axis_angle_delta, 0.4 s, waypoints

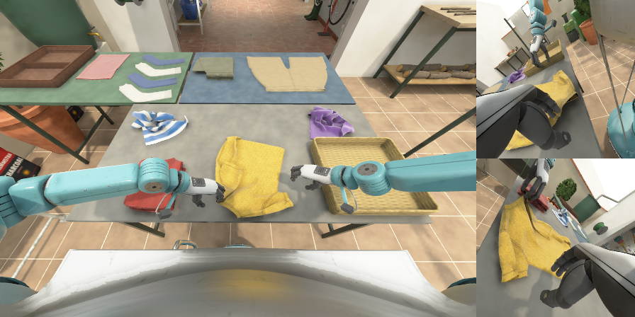R 371 -236 887, 12 5 -99, 59 80 11, 41, tips 15 19 124, 21 75 125, 4 74 126. L 297 96 890, -14 -5 -99, -37 93 0, 41, tips 15 -19 124, 21 -75 125, 4 -74 126. Base. Head 0 56. Camera 114 0 1433, 56 0 -83, 0 -100 0

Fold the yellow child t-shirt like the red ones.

right position: 0.0 0.0 0.2; rotation: -0.14 0.97 0.22 0.2; gripper: 4.1; thumb: 0.0 0.0 0.0; index: 0.0 0.0 0.0; middle: 0.0 0.0 0.0
left position: 0.4 1.2 0.8; rotation: -0.04 0.02 1.00 0.4; gripper: 4.0; thumb: 0.0 0.0 0.0; index: 0.0 0.0 0.0; middle: 0.0 0.0 0.0
head: 0.1 -0.1
